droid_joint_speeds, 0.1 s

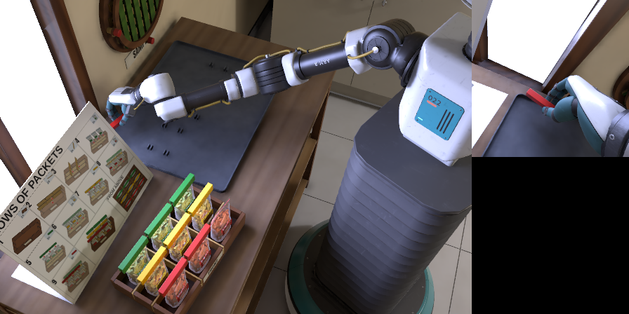R joints 20 48 51 7 -45 67, 435 -753 873, 22 -13 -97, 27 -95 18, 8, tips 17 35 125, 21 59 124, 4 57 121, -10 40 66, -22 39 59. Torso joints 380. Base. Camera 871 180 2044, -41 -41 -82, -71 70 0

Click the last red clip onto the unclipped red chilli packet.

[-0.17, 0.39, 0.65, 0.38, -0.55, 0.04, 1.00, 0.000, 0.000, 0.000, 0.000, 0.000, 0.000, 0.000, 0.000, 0.000, 0.000, 0.000, 0.000, 0.000, 0.000, 0.000, 0.000, 0.000, 0.000, 0.00]
